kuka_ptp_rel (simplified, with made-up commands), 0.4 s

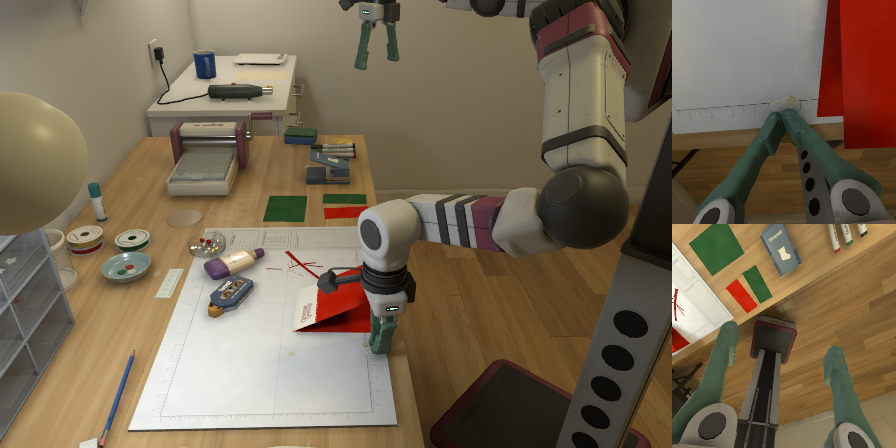R joints 85 -2 35 -164 114 -153, 542 29 323, 0 0 -100, 0 -100 0, 100. L joints -39 53 116 45 -69 65, 156 469 19, 0 0 -100, 82 -57 0, 0. Torso joints 778. Camera -207 948 585, 60 -62 -51, -72 -69 0

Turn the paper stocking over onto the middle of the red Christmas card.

R: PTP_REL {A1 0.07, A2 0.02, A3 -0.20, A4 0.02, A5 -0.12, A6 -0.04}
L: PTP_REL {A1 -1.39, A2 -0.02, A3 1.71, A4 -0.97, A5 0.13, A6 1.51}
L: GRIP(0.3)
